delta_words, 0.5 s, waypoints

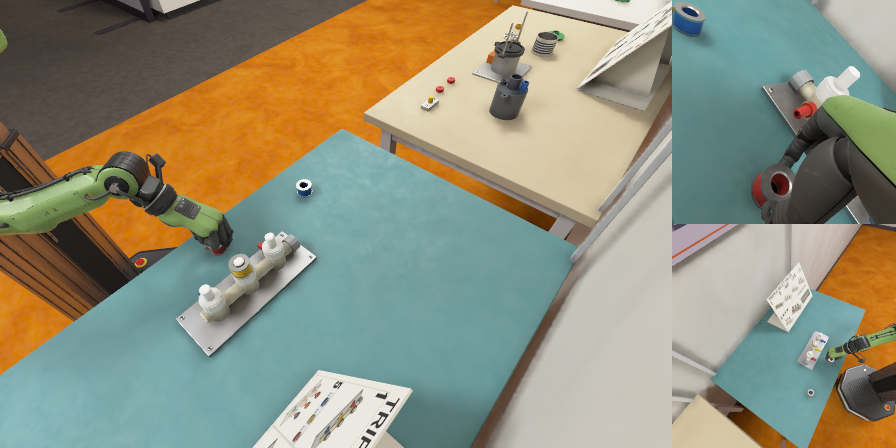R -284 612 459, 0 100 0, 98 0 -19, 19, tips 15 22 124, 16 68 125, 7 43 71, -10 40 63. Base. Camera 641, -3 77 63, 100 4 0

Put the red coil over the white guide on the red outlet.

R right 15 up 45 near 5 cw 3 close 15t501515497i501487497m500500494r500501494 B500500500
